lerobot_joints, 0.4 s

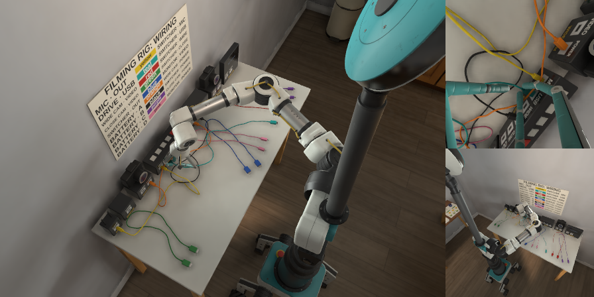R joints 107 29 -104 83 -95 72 -124, 687 -62 46, 30 1 -95, 95 0 30, 24, tips 0 -29 167, 11 7 200, -11 7 199. Torso joints 247. Base. Camera 146 500 1367, 25 -47 -85, -88 -47 0
{"j1.pos": 107.3, "j2.pos": 28.8, "j3.pos": -103.7, "j4.pos": 82.9, "j5.pos": -94.7, "j6.pos": 71.6, "j7.pos": -124.3, "grip.pos": 14, "thumb_x.pos": 0.0, "thumb_y.pos": -28.7, "thumb_z.pos": 167.3, "index_x.pos": 11.3, "index_y.pos": 6.6, "index_z.pos": 199.7, "middle_x.pos": -11.3, "middle_y.pos": 6.9, "middle_z.pos": 199.5, "t1.pos": 247.1, "forward.pos": 0.0, "left.pos": 0.0, "turn_left.pos": 0.0}

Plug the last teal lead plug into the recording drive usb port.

{"j1.pos": 109.4, "j2.pos": 29.8, "j3.pos": -103.2, "j4.pos": 85.8, "j5.pos": -94.0, "j6.pos": 73.9, "j7.pos": -122.0, "grip.pos": 14, "thumb_x.pos": 0.0, "thumb_y.pos": -28.7, "thumb_z.pos": 167.2, "index_x.pos": 11.8, "index_y.pos": 6.9, "index_z.pos": 199.8, "middle_x.pos": -12.0, "middle_y.pos": 7.2, "middle_z.pos": 200.1, "t1.pos": 247.1, "forward.pos": 0.0, "left.pos": 0.1, "turn_left.pos": 0.0}
